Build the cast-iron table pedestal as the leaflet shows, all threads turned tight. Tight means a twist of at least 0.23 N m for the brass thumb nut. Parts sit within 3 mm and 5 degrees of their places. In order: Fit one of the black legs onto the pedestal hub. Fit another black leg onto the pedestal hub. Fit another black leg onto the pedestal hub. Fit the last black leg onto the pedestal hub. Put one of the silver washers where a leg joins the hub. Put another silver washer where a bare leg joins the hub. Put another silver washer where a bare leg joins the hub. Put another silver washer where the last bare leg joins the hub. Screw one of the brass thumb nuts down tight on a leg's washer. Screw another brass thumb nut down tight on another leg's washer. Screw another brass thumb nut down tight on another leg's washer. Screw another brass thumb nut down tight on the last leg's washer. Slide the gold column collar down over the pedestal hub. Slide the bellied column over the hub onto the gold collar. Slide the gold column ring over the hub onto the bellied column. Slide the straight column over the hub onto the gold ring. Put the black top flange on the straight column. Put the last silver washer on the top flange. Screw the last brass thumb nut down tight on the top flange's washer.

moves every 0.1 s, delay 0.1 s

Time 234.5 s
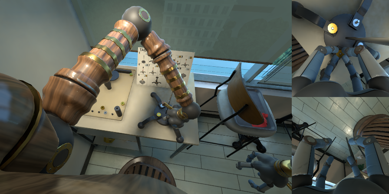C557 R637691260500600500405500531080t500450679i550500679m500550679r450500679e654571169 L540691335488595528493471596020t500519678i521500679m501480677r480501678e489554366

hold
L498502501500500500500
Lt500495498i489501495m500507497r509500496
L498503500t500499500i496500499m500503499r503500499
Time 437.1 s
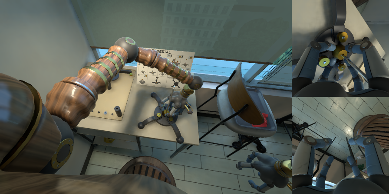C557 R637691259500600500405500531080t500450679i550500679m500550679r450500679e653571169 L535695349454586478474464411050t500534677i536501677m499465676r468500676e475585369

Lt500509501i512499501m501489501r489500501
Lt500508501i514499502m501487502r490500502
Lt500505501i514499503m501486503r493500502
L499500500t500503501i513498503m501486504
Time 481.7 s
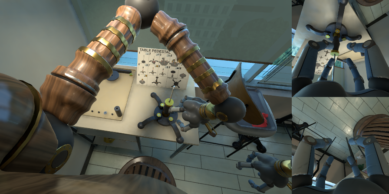C557 R636691259500600500405500531080t500450679i550500679m500550679r450500679e653571169 L540647321473589537481533407065t500542678i543500679m500457679r458500679e492542364

L448520501488500492500e435504524
L451520511488500492500e424508523
L457518516489500492500e419508518
L461517519490499493500e418510511
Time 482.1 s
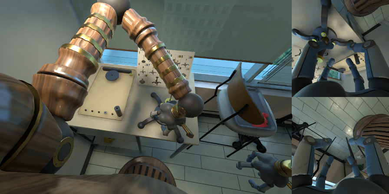C557 R637690259500600500405500531080t500450679i550500679m500550679r450500679e654571169 L520656319484596522484519403065t500542678i543500679m500457679r458500679e466544373

L464516524490499494500e416508504
L467515531491500494500e417503497
L470514534492500494500e425501491
L476512532494500495500e443500489
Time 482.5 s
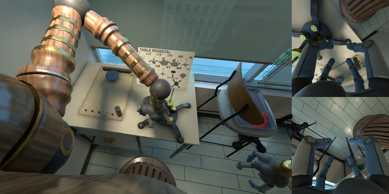C557 R637690259500600500405500531080t500450679i550500679m500550679r450500679e654571168 L505663330495600507486506401065t500542678i543500679m500457679r458500679e430547374

L484508526496500496500e464500490
L493503514
hold
hold
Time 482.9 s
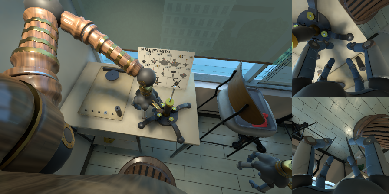C557 R637690259500600500405500531080t500450679i550500679m500550679r450500679e654571168 L499667340500600500486500401065t500542678i543500679m500457679r458500679e412546370

hold
L498500499
Le492513500
Le487525499
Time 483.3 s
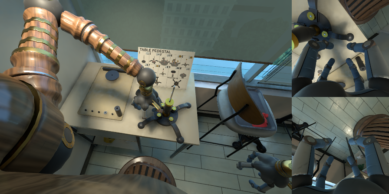C557 R637690259500600500405500531080t500450679i550500679m500550679r450500679e654571169 L498667340500600500486500401065t500542678i543500679m500457679r458500679e412546371

Le489528498
Le492520499
hold
hold
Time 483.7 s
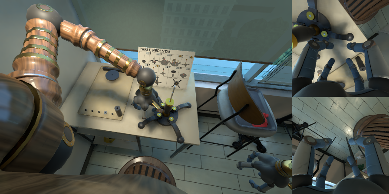C557 R637690259500600500405500531080t500450679i550500679m500550679r450500679e654571168 L498667340500600500486500401065t500542678i543500679m500457679r458500679e407556370

hold
hold
hold
L498499516t500498500i497500500m500502500r503500500
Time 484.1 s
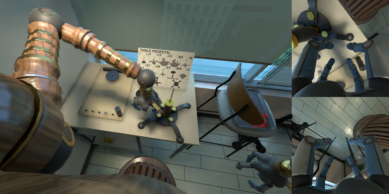C557 R637691259500600500405500531080t500450679i550500679m500550679r450500679e654572169 L498668340500600500486500401065t500542678i543500679m500457679r458500679e407558370

L496499533t500496500i495500500m500504500r505500500
L483499542i495500500m500504500e478489491
L466498542t500496500i495500500m500504500r504500500e464485484
L448497531t500500501i498500499m500501499r502500499e453483476
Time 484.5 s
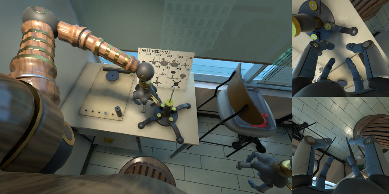C557 R637692259500600500405500531080t500450679i550500679m500550679r450500679e654572169 L496668352500600500486500401059t500539678i539500679m500460679r462500679e401555368

L438497516t500497499i494500498m500506498r506500498e446483469
L434496501t500501500i499500500m500500501r501500500e446484463
L436498490t500497499i495500499m500504499r504500499e448483460
L445501477t500494498i492500497m500508497r508500497
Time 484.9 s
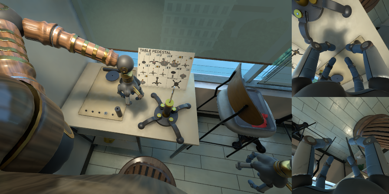C557 R637691259500600500405500531080t500450679i550500679m500550679r450500679e654572168 L471667361500600500486500401052t500536678i534500678m500464678r466500678e379548354

L455506469t500501500i501500500m500500501r499500500
L472515474t500499500i498500500m500503500r502500500
L486520486t500502502i506500503m500496503r494500503
L495514495t500501501i504500502m500497501
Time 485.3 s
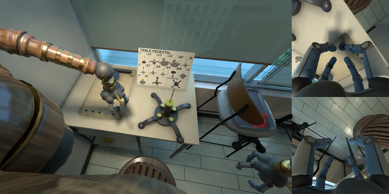C557 R638691260500600500405500531080t500450679i550500679m500550679r450500679e655572169 L452670351501600501486501401048t500535678i531500677m500467678r468500677e362546340

hold
hold
hold
L499511499e504507505
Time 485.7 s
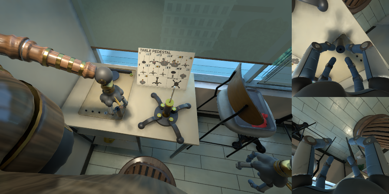C557 R637691259500600500405500531080t500450679i550500679m500550679r450500679e654572169 L450674350500600500486500401052t500536679i535500679m500464679r464500679e361549339

L499524500500501500500
L499528501
L498526501
L499520499
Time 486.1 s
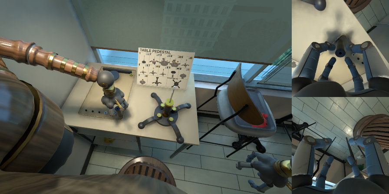C557 R637691259500600500405500531080t500450679i550500679m500550679r450500679e654572169 L450682350500600500485500401052t500536679i535500679m500464679r464500679e363556341

L500513499
hold
L499501499
hold
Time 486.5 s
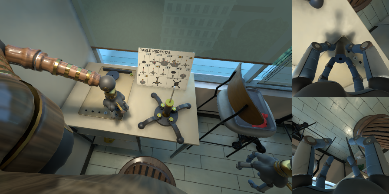C557 R637691259500600500405500531080t500450679i550500679m500550679r450500679e655572169 L450688350500600500485500401052t500536679i535500679m500464679r464500679e363562342

hold
Lt500498500i497500500m500503500r503500500
Lt500492500i491500500m500508500r509500500
Lt500489500i488500500m500512500r513500500
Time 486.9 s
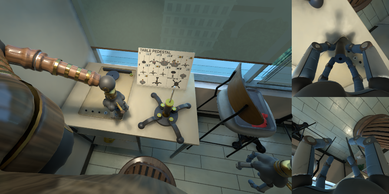C557 R637691259500600500405500531080t500450679i550500679m500550679r450500679e654572169 L450688350500600500485500401049t500535679i534500679m500466679r466500679e363562341

Lt500488500i487500500m500512500r513500500
Lt500498499i497500498m500502498r503500498
Lt500493495i487500492m500511493r513500492
Lt500486491i477501486m500521487r523500486
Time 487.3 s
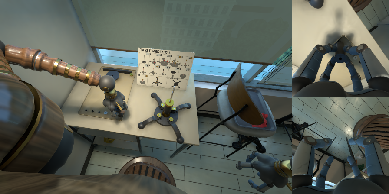C557 R637691259500600500405500531080t500450679i550500679m500550679r450500679e654572169 L450688350500600500485500401035t500527679i527500680m500473679r473500680e363561342

Lt500487493i479501488m500519490r520500488
Lt500489494i481500489m500517491r519500489
hold
L500497499r518501490
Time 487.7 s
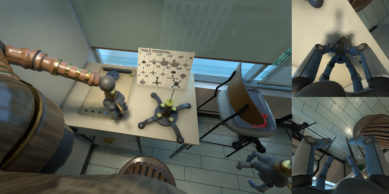C557 R637691259500600500405500531080t500450679i550500679m500550679r450500679e654572169 L450688350500600500485500401032t500526678i526500678m500474678r474500678e363562341

L500490499e504489503
L499483501e502483501
L499479509e501480500
L499476519t500487493i478500488m500519490r521501488
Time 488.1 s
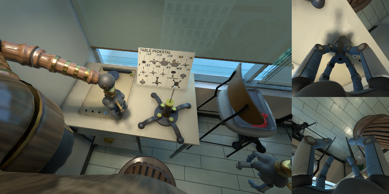C557 R637691259500600500405500531080t500450679i550500679m500550679r450500679e654572169 L450684351500600500485500401032t500526678i526500678m500474677r474500678e363558342

L508475530500505500500t500485492i475500486m500522488r524501487
L519475534500511500500t500483491i473500484m500524486r526501485
L532467530500516500500
L543459521500520500500e536472525
